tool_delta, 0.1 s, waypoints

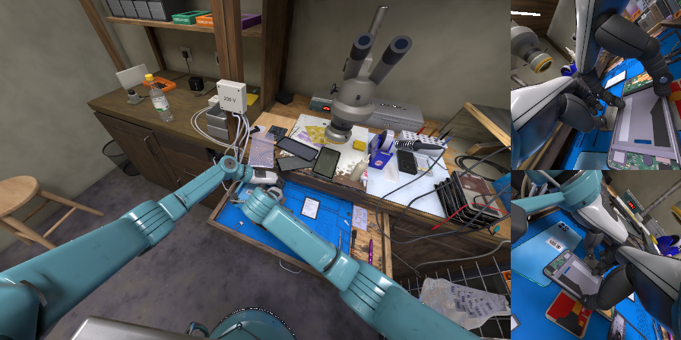R 55 559 307, 1 100 1, 54 -1 84, 51, tips 15 16 124, 20 74 125, 4 90 126. L 81 560 380, 43 90 2, -90 43 -5, 11, tips 15 -34 124, 21 -60 125, 4 -60 126. Base. Camera 585, 0 75 66, 100 0 0

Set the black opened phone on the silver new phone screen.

R500500501501500500486t500507499i501500500m500488498 L500506508499500500517t496516502i501499501m500500500 B500500500
